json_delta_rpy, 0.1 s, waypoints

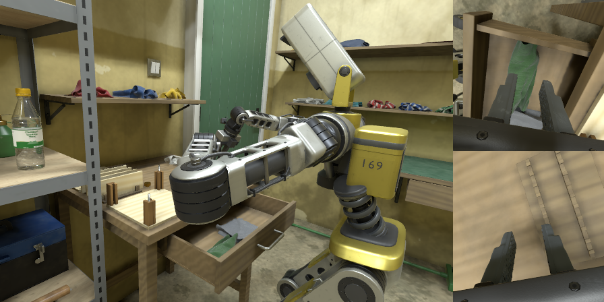R 540 -85 912, 45 2 -89, -16 -98 -10, 32. L 302 278 840, -1 -5 -100, 100 0 -1, 28. Base. Camera -130 791 1182, 57 -79 -22, -80 -59 6

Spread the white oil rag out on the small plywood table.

{"right": {"position": {"x": 17.5, "y": -9.8, "z": 0.0}, "rotation": {"roll": -2.6, "pitch": -2.3, "yaw": 3.7}}, "left": {"position": {"x": 0.1, "y": 0.5, "z": -0.5}, "rotation": {"roll": -0.4, "pitch": -0.3, "yaw": 0.0}}}
